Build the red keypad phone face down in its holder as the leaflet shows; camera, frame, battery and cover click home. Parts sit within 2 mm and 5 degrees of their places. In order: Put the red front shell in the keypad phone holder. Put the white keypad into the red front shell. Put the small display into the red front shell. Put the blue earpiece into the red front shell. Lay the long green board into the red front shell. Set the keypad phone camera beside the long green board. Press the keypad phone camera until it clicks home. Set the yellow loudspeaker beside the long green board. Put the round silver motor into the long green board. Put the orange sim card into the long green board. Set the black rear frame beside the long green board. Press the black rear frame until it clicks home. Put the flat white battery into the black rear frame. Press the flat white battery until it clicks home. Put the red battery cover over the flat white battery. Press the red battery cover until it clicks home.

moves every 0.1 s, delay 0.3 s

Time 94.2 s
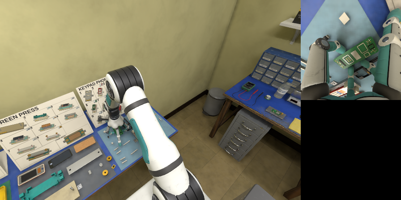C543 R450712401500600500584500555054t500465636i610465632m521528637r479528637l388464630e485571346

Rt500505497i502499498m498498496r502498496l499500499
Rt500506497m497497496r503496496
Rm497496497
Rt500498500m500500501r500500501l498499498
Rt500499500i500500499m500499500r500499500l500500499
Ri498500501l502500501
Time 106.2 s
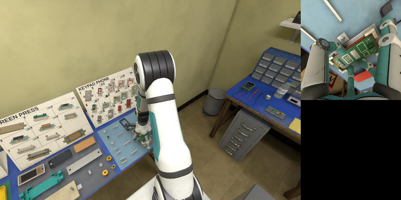C543 R493708388499600500579501562043t500468633i601467639m516523632r483522632l399467638e507556342

R501494499t500499501m502502500r499502500
R501493499t500496505i503499498m504505504r496505504l497499498
R501491499i507498495m504505505r496505505l493498495
R500487499t500498502i509497493l491497493
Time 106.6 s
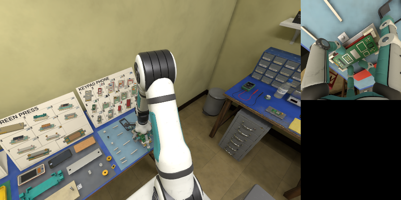C543 R493706388498600500579501562045t500467634i601467639m517523633r482523632l399467638e507555340

R500484500t500501498i508497493m501502502r499502502l492498494
R501487500l495498495
R501492499t500501499i503499497l497499497
Rl498499498
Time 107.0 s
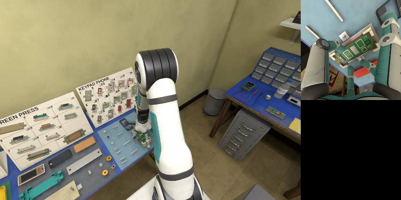C543 R493703388498600500579501562056t500463638i607465635m521528637r479528637l393465634e508552338

Rt500499501
Rt500499501i501500499
hold
R499499499t500501499m499499498r501499498
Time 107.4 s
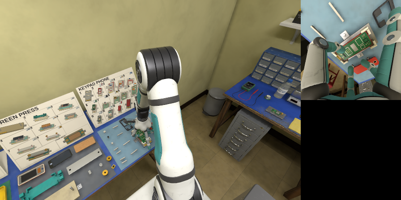C543 R492699388498600500579501562055t500465637i612464630m521529638r478529638l390464632e509550335

R491499499t500505495m497496495r503496495
R479499500t500509495m495494495r505494495
R462500500t500510497m494492497r506492497
R447499500m494491499r507491499
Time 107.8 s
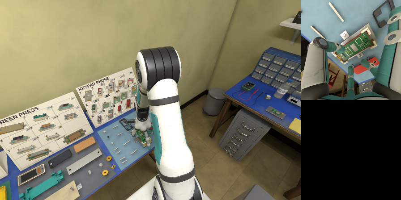C543 R492699388498600500579501562055t500464637i612464629m521529637r479529637l387463629e508550335

R440499500500501500500t500504500m494491500r507491500
R438499499t500503500m497496500r503496500
R438500499500501500500t500503500m497496500r503496500
R440499500t500505500m497497500r502497500
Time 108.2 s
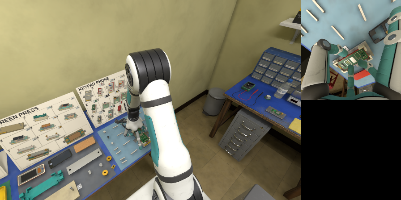C543 R476699388499600500579501561035t500475633i613464629m515521633r485521633l387463629e501552335

R448499500t500505500
R457499500500501501500t500505500
R471500500t500501499i499500501m499498499r501498499l501500501
R483500500t500501498i496501503m499498498r502498498l503501503
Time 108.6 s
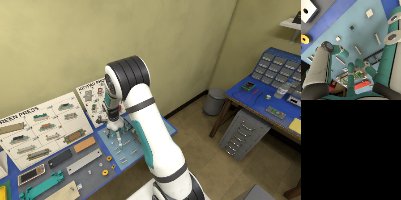C543 R450699388500600500580500560022t500479633i613464629m511515633r489515633l387463629e488558335

R494501500t500501500i501500500m500499500r501500500l500501500
R499503500r500501501l499500499
R501503500500500500500m501501501r499501501
R502502500l497499497
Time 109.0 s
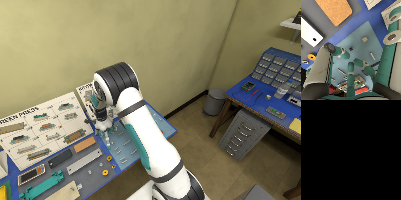C543 R436699389500600500580500560016t500482632i611464630m509513632r491512632l388463630e481562335

hold
hold
Rl498499498
hold
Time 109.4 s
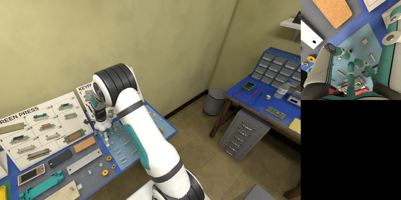C543 R435701389500600500580500560016t500484632i613463629m510513633r491513633l389464631e480563336

hold
R502508500500498500500
R502516500500496500500
R502519501
R501516500l501500500
R502511499
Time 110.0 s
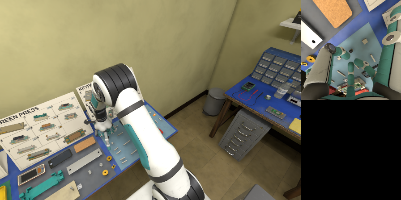C543 R435702389500600500580500560016t500484632i613463629m510513633r491513633l387463629e480564336

R501507499
R501504500
Rl498500498
hold
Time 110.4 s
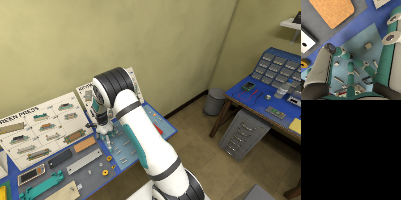C543 R435709389500600500578500562016t500484632i613463629m510513633r491513633l389464631e478568339

Rl498499498
Rl495498495
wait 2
Rt500503500m498497500r502497500
Rt500505500m497496500r503496500
Rt500505500m497496500r503496500
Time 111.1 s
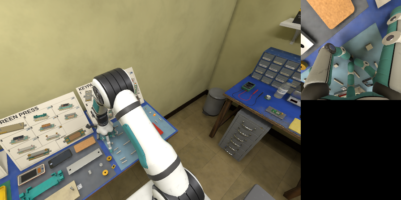C543 R435711389500600500578500562016t500484632i613463629m510513633r491513633l392465633e477569339

Rt500505500m497495499r503495499
Rt500505500m496495499r503495499
Rt500503500m496496500r504495500
Rt500502498i499500501m498499498r502499498l496499497
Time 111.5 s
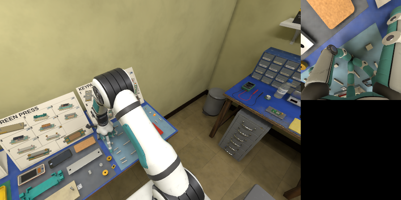C543 R435711389500600500578500562008t500489633i613463629m507510633r493510633l391464633e477569339

Rt500504496i495501504m497498496r503497496l499500499
R501500499i494502505l503501502
R501497500i494502505l506502505
R502492500i494502505r503497497l506502505
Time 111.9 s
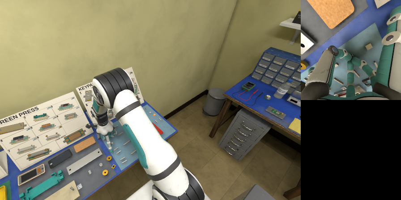C543 R435710389500600500578500562005t500490634i613463629m507508634r493508634l390464632e477569339

R502488500i494502505l506502505
R501487500i494502505l506502504
R501489500i494502504l505502503
R501490500
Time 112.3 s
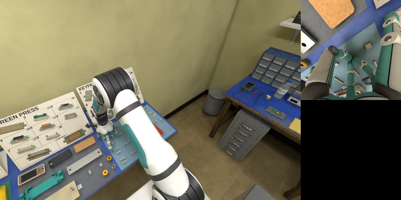C543 R436709389500600500578500562005t500490633i605466636m507508633r493508633l395466636e478568339

R501490499l505501503
R501492499i497501502l505502503
hold
hold
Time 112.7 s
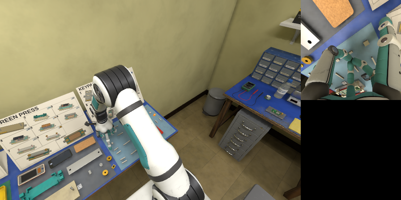C543 R435704389500600500578500562005t500490633i598468640m507508633r493508633l401468640e479565337

hold
R508498498500507500500
R517497495500517500500
R528495492500529500500
R538495490500539500500
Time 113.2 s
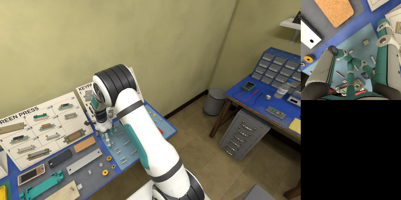C543 R435703389500600500578500562005t500490633i596469642m507508633r493508633l406470643e480564336

R543495492501544500500
R545496495500546500500
R545497499500547500500
R545498504500547499500
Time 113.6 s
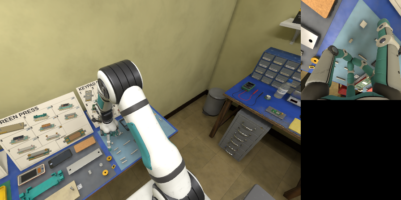C543 R446701386500600500597500526005t500490633i596469642m507508633r493508633l406470643e485559335

R544500510500546499500
R541501517501543500500
R535503523501530500500
R528505527500514499500
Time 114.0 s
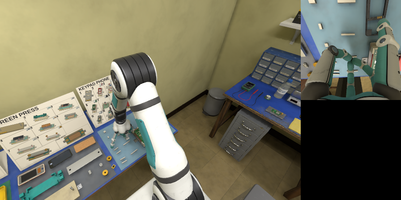C543 R465700385500600500590500457005t500490633i596469642m507508633r493508633l406470643e494554335

R518504523500504499500
R510503515
R504504507
R501507501
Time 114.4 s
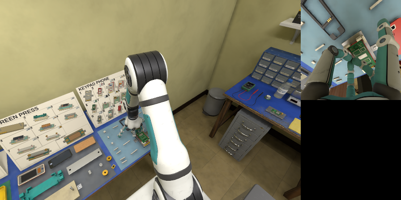C543 R480702395500600501563500422005t500490633i596469642m507508633r493508633l406470643e501556340

R500507500
R500505500
hold
hold
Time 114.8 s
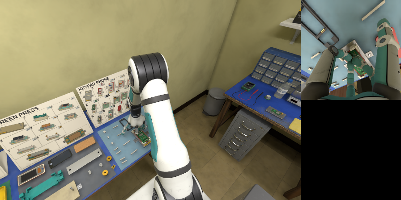C543 R483705399501600500562500422005t500490633i596469642m507508633r493508633l406470643e502558343

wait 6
R501500498
R501501498500501500500
R501502498m497499498r503497496l501500500
R500503499
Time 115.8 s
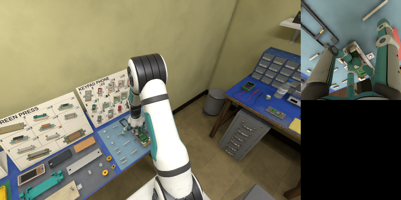C543 R483706399501600501562500422005t500490633i596469642m507508633r493508633l406470643e502559344

hold
R501501500
hold
hold
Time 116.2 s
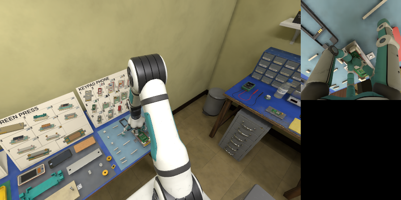C543 R483707398501600501562500421005t500490633i596469642m507508633r493509633l407470643e502560344

R501502499t500502498m498499499r502497498
Rt500501499m499500499r501499499
R501501499t500499500m500501500r500501500
R501500500
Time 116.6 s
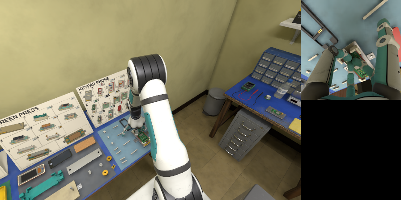C543 R483707399501600501562500421005t500490633i596469642m507509633r493509633l407470643e501560345

R501498499t500499500m501501500r499501500
R501496499t500498500m501501500r499502500
R501493499t500496500m502503500r498503500
R501492500i505498497l494498497
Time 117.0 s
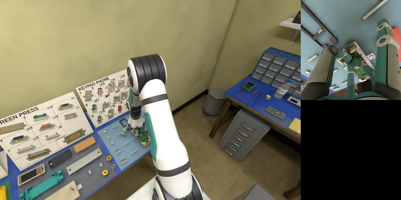C543 R483707399501600501562500421006t500490632i596469642m507509632r493509632l407470643e501560345

Ri511497493l488496492
R500498500i510497493m500501500l485495490
Ri508498494l488496491
Ri506498495
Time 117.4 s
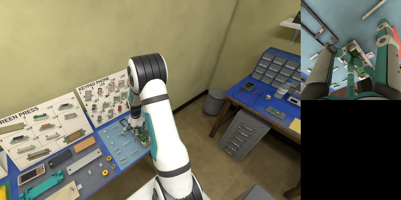C543 R483705398501600501562500421013t500486632i597468642m509511632r491512633l406470642e502559343

R501499499t500501500i506498494m499499500r501499500l495498495
Rt500505500m497496500r503496500
R501500499499500501500
Rt500505500m497496500r503496500
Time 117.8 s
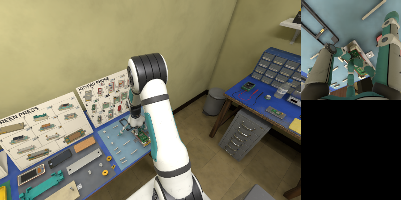C543 R483705399501600501562500421014t500485632i608465634m509512633r491512633l391465632e502559343

R501501500t500505501m497496500r504496500
Rt500505500m496496500r504496500
R501501499t500504500m495495501r505495501
R501503499t500502498m497498497r503497497l500500501
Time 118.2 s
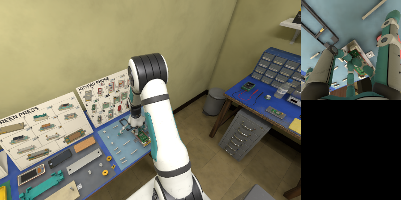C543 R483705398500600500562500421005t500490632i608465633m507509633r493509633l388464629e502559343

R501506499t500503498i501499499m496497496r504497496l502501502
R500508499t500504497i500499500m495497495r505496495l504501504
R501508499t500504498i498500502m495496496l506502505
R501507499i497501503l506502505
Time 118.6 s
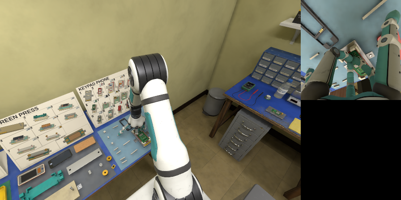C543 R483706399500600500562500421000t500494633i608465633m506506636r494506636l387463629e502559344

R501508499i496502503l506502505
Rl506502505
Ri498501501l506502504
Rl506502504
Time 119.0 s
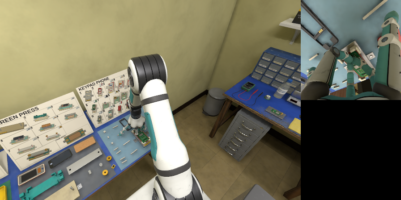C543 R482707399500600500562500421000t500495631i606465635m506506634r494506634l393465634e502560345

Rl506502504
R501507499l505502503
R501502499t500500499m497499498r503498498l499500499
R501496498t500495501i509497494m500503499r500502499l490497493
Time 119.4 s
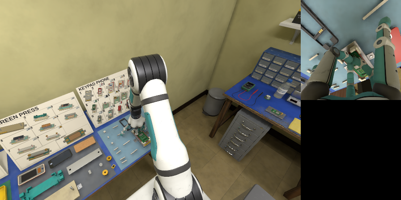C543 R482707399500600500562500421000t500495631i598468641m506506634r494506634l400467639e502560345

R501490499t500491501i516495487m502506499r498505499l487496491
R501484499t500492501i514495488m502506499r498506499l488496491
R501484499i508497493l492497493
R501486499i504499496r499502500
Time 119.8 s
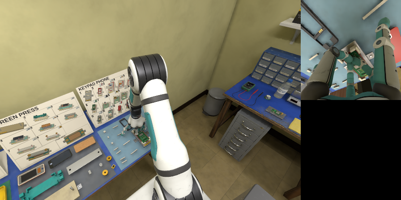C543 R483706398500600500562500421001t500493632i599468641m507506633r493506634l400468639e502559344

R500491499
R500494500i504499496
R501497500i502499498
hold
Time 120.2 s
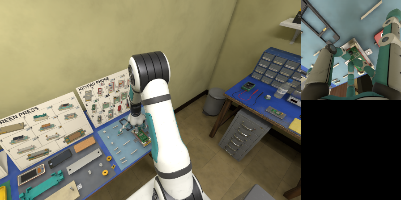C543 R483700398500600500562500421013t500485633i610464632m509512632r492512633l388464630e503556341

Ri503499497
hold
R500499498t500498500m501501500r499501500
R496499491500498500500t500495500i504499496m503504500r497504500
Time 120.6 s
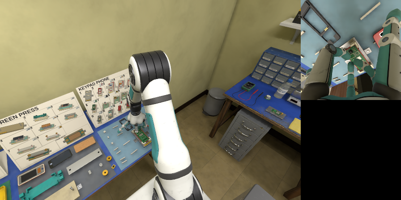C543 R483699398500600500562500421013t500485633i610464632m509512632r491512633l387463629e504555340

R492500482500496501500
R485501468500493502500
R479501457500490502500
R476501450500488502500
R476501449500488502500
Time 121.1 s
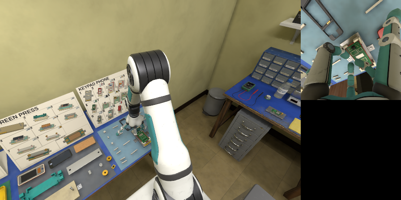C543 R480699393499600500565500424022t500481633i610464632m511515632r489515633l387463629e503554338

R476501449499489502500
R476502449499489503500
R476502449499488503500
R476501450500488502500
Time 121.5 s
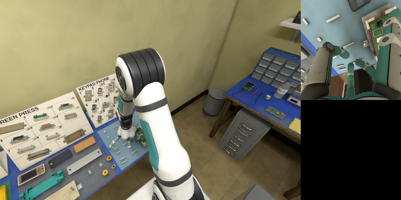C543 R469700372497600500577502436023t500480633i610464632m512516632r488516633l387463629e498549330

R479501456500490502500
R484501464499492502500
R489500476499495502500
R494500486499497502500
